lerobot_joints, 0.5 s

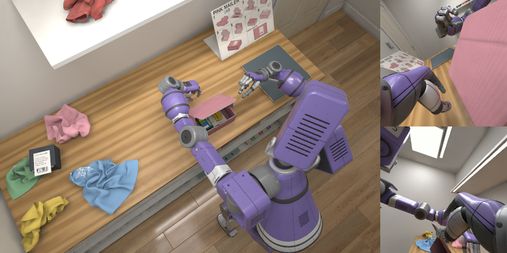R joints 61 50 -34 87 158 -73 -64, 451 -134 1070, -27 88 -38, 30 45 84, 14, tips 15 26 124, 15 67 125, 6 44 74, -10 40 66. L joints 99 4 -44 22 -92 86 103, 618 21 929, -12 -14 -98, -1 99 -14, 13, tips 15 -27 125, 15 -67 126, 6 -44 74, -10 -40 66. Torso joints 433. Base. Camera 28 446 2212, 33 -23 -92, -53 -85 2
{"right_j1.pos": 60.8, "right_j2.pos": 50.0, "right_j3.pos": -33.8, "right_j4.pos": 87.3, "right_j5.pos": 158.1, "right_j6.pos": -72.6, "right_j7.pos": -64.2, "right_grip.pos": 15, "right_thumb_x.pos": 14.9, "right_thumb_y.pos": 26.3, "right_thumb_z.pos": 124.2, "right_index_x.pos": 14.9, "right_index_y.pos": 67.1, "right_index_z.pos": 125.2, "right_middle_x.pos": 6.1, "right_middle_y.pos": 43.8, "right_middle_z.pos": 74.0, "right_ring_x.pos": -10.0, "right_ring_y.pos": 40.5, "right_ring_z.pos": 66.0, "left_j1.pos": 99.0, "left_j2.pos": 3.5, "left_j3.pos": -43.9, "left_j4.pos": 22.3, "left_j5.pos": -91.8, "left_j6.pos": 86.5, "left_j7.pos": 102.8, "left_grip.pos": 14, "left_thumb_x.pos": 15.2, "left_thumb_y.pos": -27.0, "left_thumb_z.pos": 124.6, "left_index_x.pos": 15.4, "left_index_y.pos": -67.2, "left_index_z.pos": 126.0, "left_middle_x.pos": 6.5, "left_middle_y.pos": -43.7, "left_middle_z.pos": 74.2, "left_ring_x.pos": -9.9, "left_ring_y.pos": -40.2, "left_ring_z.pos": 65.6, "t1.pos": 433.2, "forward.pos": 0.0, "left.pos": 0.0, "turn_left.pos": 0.0}

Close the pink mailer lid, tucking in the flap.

{"right_j1.pos": 57.7, "right_j2.pos": 42.6, "right_j3.pos": -29.6, "right_j4.pos": 87.7, "right_j5.pos": 149.8, "right_j6.pos": -71.3, "right_j7.pos": -62.9, "right_grip.pos": 15, "right_thumb_x.pos": 15.1, "right_thumb_y.pos": 27.0, "right_thumb_z.pos": 124.2, "right_index_x.pos": 14.6, "right_index_y.pos": 67.2, "right_index_z.pos": 125.2, "right_middle_x.pos": 5.7, "right_middle_y.pos": 43.0, "right_middle_z.pos": 73.3, "right_ring_x.pos": -10.0, "right_ring_y.pos": 40.5, "right_ring_z.pos": 66.1, "left_j1.pos": 99.0, "left_j2.pos": 3.7, "left_j3.pos": -43.9, "left_j4.pos": 22.9, "left_j5.pos": -91.8, "left_j6.pos": 86.6, "left_j7.pos": 103.1, "left_grip.pos": 14, "left_thumb_x.pos": 15.3, "left_thumb_y.pos": -27.1, "left_thumb_z.pos": 124.6, "left_index_x.pos": 15.3, "left_index_y.pos": -67.0, "left_index_z.pos": 126.0, "left_middle_x.pos": 6.4, "left_middle_y.pos": -43.9, "left_middle_z.pos": 74.7, "left_ring_x.pos": -9.9, "left_ring_y.pos": -40.2, "left_ring_z.pos": 65.7, "t1.pos": 432.5, "forward.pos": 0.1, "left.pos": -0.2, "turn_left.pos": 0.0}
